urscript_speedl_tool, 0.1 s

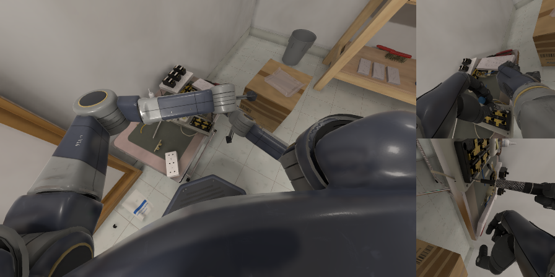R 114 562 457, 43 59 69, -85 0 53, 13, tips 18 27 106, 18 67 108, 7 44 74, -10 40 66, -21 39 59. L 22 480 372, -5 100 4, 19 5 -98, 5, tips 17 -37 124, 23 -55 125, 6 -57 125, -10 -43 56, -22 -42 51. Camera 1084, 0 90 44, 100 0 0

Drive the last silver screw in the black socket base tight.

speedl(in_tool([0.000, 0.000, 0.000, 0.00, 0.00, 0.00]), a=5) # right
rq_move(220) # right
set_thumb([0.000, 0.000, 0.000]) # right
set_index([0.000, 0.000, 0.000]) # right
set_middle([0.000, 0.000, 0.000]) # right
set_ring([0.000, 0.000, 0.000]) # right
set_little([0.000, 0.000, 0.000]) # right
speedl(in_tool([-0.011, 0.003, 0.002, 0.09, 0.07, 2.04]), a=5) # left
rq_move(255) # left
set_thumb([0.000, 0.000, 0.000]) # left
set_index([0.000, 0.000, 0.000]) # left
set_middle([0.000, 0.000, 0.000]) # left
set_ring([0.000, 0.000, 0.000]) # left
set_little([0.000, 0.000, 0.000]) # left
